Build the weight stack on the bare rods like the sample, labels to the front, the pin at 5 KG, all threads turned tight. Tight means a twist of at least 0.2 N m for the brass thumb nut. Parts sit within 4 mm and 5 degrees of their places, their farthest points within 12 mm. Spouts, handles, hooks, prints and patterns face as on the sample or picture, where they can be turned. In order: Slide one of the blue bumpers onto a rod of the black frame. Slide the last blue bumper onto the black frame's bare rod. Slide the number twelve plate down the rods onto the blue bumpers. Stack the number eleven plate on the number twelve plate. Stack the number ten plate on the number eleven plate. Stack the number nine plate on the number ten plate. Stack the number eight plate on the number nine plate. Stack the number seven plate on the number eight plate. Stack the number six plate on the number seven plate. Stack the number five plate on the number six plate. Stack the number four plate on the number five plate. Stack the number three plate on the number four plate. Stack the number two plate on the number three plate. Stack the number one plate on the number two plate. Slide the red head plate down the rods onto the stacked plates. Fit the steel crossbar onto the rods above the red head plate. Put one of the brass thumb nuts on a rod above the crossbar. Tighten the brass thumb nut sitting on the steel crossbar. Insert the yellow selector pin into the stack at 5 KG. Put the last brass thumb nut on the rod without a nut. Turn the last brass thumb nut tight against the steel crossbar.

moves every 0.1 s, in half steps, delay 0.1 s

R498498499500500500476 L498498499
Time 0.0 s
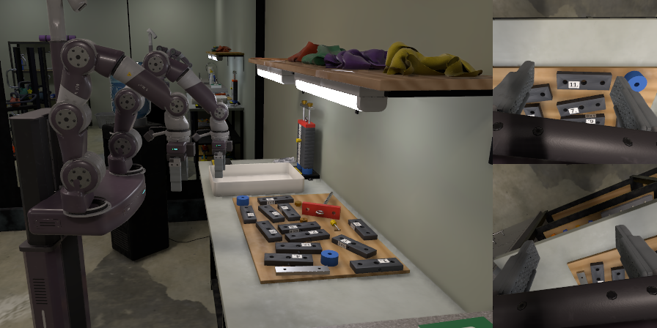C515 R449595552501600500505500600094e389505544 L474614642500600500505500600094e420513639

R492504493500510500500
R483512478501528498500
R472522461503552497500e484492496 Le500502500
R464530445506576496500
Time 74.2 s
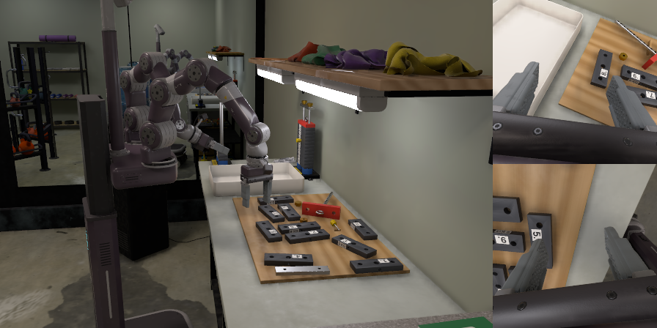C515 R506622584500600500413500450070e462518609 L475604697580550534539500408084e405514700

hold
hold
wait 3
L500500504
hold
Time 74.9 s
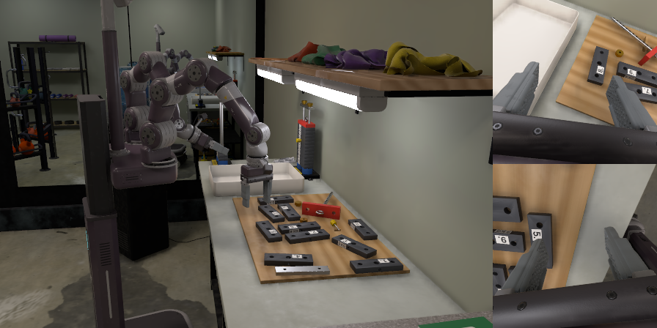C515 R506622584500600500413500450070e462518609 L475604696580550533538500407084e404514700

hold
hold
B499499502
B497497507
B493493515
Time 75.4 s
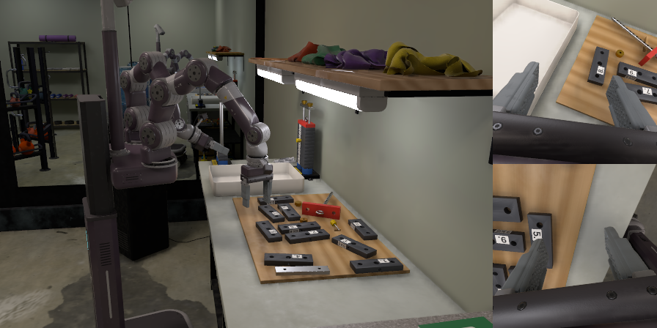C515 R507622584500600500414500450070e462518609 L475604697580550533538500408084e404514699

B489488523
B485484531
B482481539
B479477546
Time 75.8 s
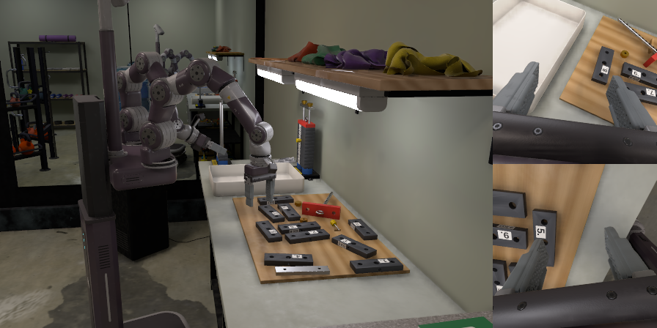C515 R510622586500600500418500443070e464518608 L471604696577550539545500411084e399514693

B476473552
B473470558
B471468564
B469465570
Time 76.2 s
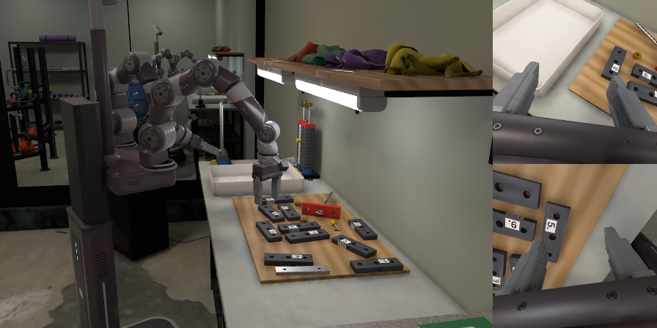C515 R518622592500600500428500431070e469518606 L461604695570551551559500419084e390514678

B467462574
B465459578
B464458580
B464457583
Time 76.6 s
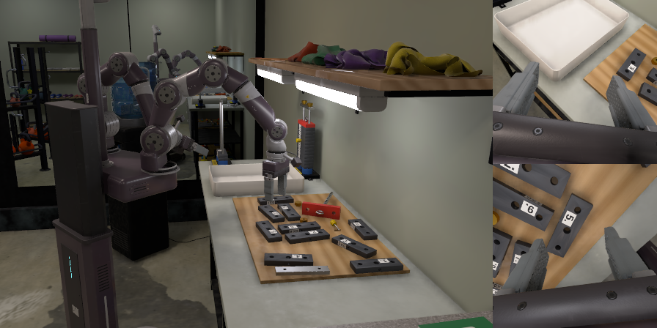C515 R525622602500600500445500417070e475518604 L447604689557550565575500434084e382514657

B463456585
B463456585
B462456585
B463457584
